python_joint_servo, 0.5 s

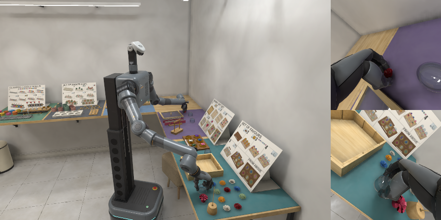R joints 28 40 -9 49 71 -55 -54, 621 -463 29, 0 -1 -100, 86 51 -1, 42, tips 17 18 123, 26 77 124, 6 76 125, -14 43 56. L joints -1 30 34 63 -3 -53 50, 327 759 21, 0 2 -100, -17 -99 -2, 26, tips 16 -24 123, 25 -67 125, 6 -65 124, -13 -40 60. Torso joints 786. Base. Camera 652 -1449 871, -23 91 -35, 97 24 -1
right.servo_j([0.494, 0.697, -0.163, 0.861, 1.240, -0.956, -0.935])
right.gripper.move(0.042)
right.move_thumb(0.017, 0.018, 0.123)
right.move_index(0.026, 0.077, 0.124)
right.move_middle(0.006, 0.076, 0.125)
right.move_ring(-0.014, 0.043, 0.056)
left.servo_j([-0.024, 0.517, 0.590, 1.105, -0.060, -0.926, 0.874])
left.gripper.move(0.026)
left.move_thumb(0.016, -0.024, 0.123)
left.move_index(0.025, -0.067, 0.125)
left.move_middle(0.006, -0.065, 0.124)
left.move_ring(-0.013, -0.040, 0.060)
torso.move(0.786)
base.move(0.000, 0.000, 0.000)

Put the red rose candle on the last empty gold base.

right.servo_j([0.496, 0.696, -0.163, 0.858, 1.241, -0.956, -0.937])
right.gripper.move(0.027)
right.move_thumb(0.018, 0.038, 0.120)
right.move_index(0.025, 0.067, 0.123)
right.move_middle(0.006, 0.067, 0.123)
right.move_ring(-0.013, 0.042, 0.056)
left.servo_j([-0.168, 0.431, 0.577, 1.549, 0.052, -1.133, 0.683])
left.gripper.move(0.012)
left.move_thumb(0.017, -0.029, 0.122)
left.move_index(0.024, -0.063, 0.123)
left.move_middle(0.006, -0.066, 0.123)
left.move_ring(-0.013, -0.041, 0.060)
